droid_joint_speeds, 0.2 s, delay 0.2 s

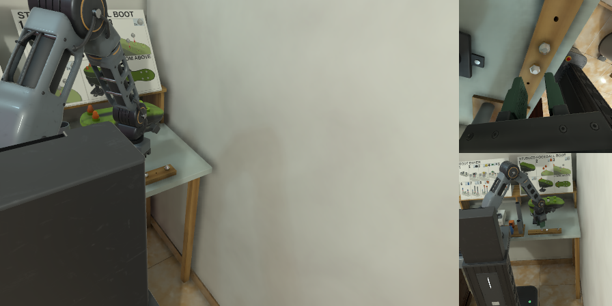R joints 56 35 121 -1 25 6, 271 -318 78, -1 -1 -100, -87 -49 1, 28. Torso joints 555. Base. Camera -442 12 689, 57 -60 -57, -65 -75 14

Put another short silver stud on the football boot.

[-0.01, 0.23, -0.06, -0.01, -0.16, 0.02, 0.70, 0.000, 0.000, 0.000, 0.00]
